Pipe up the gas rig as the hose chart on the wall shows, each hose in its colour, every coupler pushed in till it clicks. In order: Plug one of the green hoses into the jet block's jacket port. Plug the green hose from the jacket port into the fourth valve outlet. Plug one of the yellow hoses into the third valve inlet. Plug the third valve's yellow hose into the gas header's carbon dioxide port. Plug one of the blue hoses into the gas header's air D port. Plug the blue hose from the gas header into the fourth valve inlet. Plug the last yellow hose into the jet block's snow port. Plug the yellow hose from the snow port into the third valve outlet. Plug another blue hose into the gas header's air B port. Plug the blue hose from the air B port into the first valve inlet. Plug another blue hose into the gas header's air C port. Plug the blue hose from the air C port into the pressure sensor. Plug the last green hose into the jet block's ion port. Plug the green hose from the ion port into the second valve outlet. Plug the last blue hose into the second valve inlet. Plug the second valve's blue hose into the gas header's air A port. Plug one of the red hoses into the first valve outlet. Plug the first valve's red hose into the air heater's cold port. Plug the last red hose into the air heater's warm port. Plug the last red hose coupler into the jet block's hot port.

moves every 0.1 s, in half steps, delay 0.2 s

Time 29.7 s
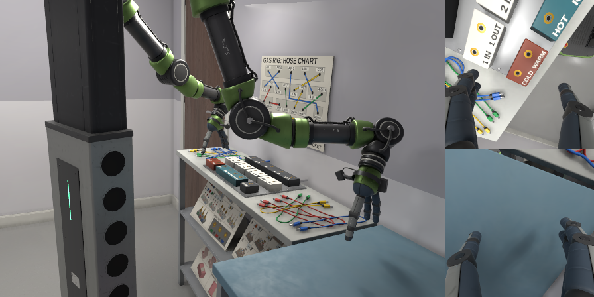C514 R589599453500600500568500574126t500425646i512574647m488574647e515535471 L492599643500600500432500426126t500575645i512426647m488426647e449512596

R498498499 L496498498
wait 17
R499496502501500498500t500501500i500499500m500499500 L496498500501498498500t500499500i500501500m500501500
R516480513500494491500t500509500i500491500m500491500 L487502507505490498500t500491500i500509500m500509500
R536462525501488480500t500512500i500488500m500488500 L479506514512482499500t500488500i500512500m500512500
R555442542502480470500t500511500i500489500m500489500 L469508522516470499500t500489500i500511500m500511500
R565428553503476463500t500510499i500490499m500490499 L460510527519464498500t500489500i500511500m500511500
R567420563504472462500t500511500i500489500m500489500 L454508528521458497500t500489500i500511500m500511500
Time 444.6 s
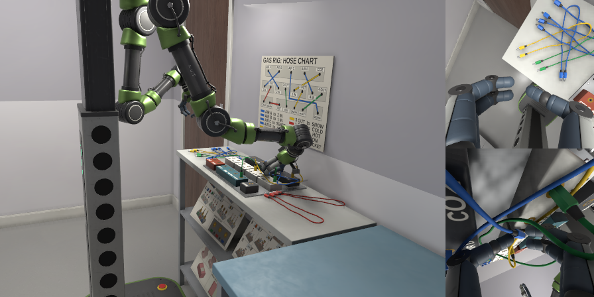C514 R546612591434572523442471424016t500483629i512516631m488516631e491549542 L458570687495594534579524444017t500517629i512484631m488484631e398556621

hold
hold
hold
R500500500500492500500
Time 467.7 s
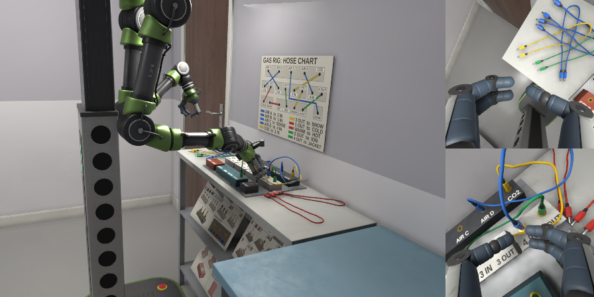C514 R543607583566574511491523403017t500483630i512516631m488519631e431554519 L458570687495594534579524444017t500517629i512484631m488484631e398556621

R498498499501500498500
R498498499
hold
hold
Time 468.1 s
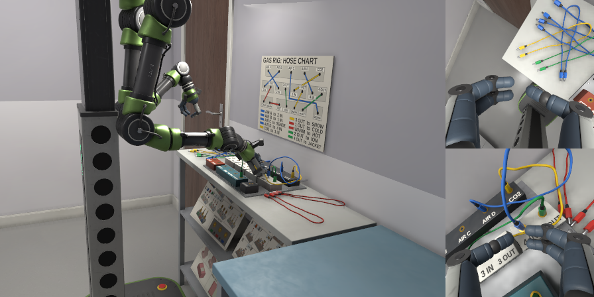C514 R543606584567573512492523403016t500483630i512516631m488517631e430553519 L458570687495594534579524444017t500517629i512484631m488484631e398556621

R509500500t500501500i500499500
R519500503t500504498i500497499m500498499
R527500505t500502499i500499500m500499500
R527502505t500500501m500499500
R519502503t500499501
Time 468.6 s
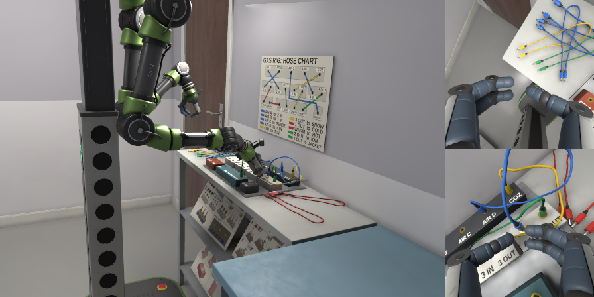C514 R545606584567573512492523403013t500485629i512515630m488516630e432554520 L458570687495594534579524444017t500517629i512484631m488484631e398556621

hold
hold
R499498497
hold
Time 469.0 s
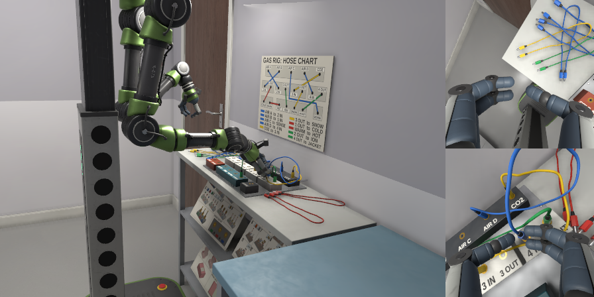C514 R548607585567573512492523403013t500484630i512515631m488515630e434555521 L458570687495594534579524444017t500517629i512484631m488484631e398556621

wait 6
R496500500
R492500498
hold
hold
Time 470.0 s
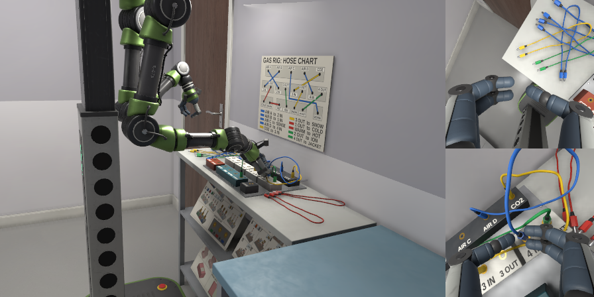C514 R548607584567573512492523403013t500484630i512515631m488515630e434555521 L458570687495594534579524444017t500517629i512484631m488484631e398556621

hold
hold
R497500501t500505500i500495500m500495500
R498500504
Rt500505500i500495500
